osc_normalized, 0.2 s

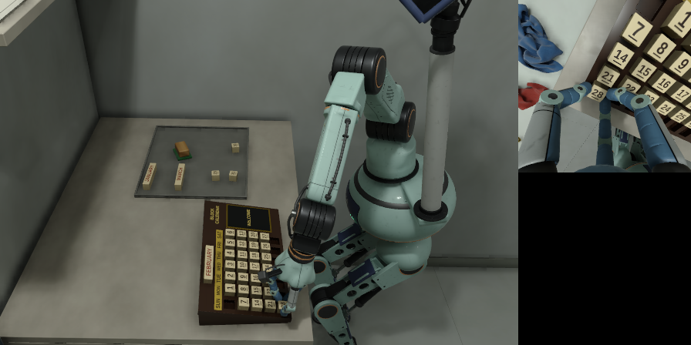R 312 461 43, 19 1 -98, -2 -100 -1, 18, tips 0 -30 148, 9 6 147, -9 6 147. Base. Camera 443 1186 960, -7 -80 -60, -100 7 2

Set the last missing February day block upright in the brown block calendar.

[0.000, 0.000, 0.000, 0.000, 0.000, 0.000, 0.69, 0.000, -0.033, 0.005, 0.012, 0.019, 0.006, -0.011, 0.018, 0.005, 0.000, 0.000, 0.000]
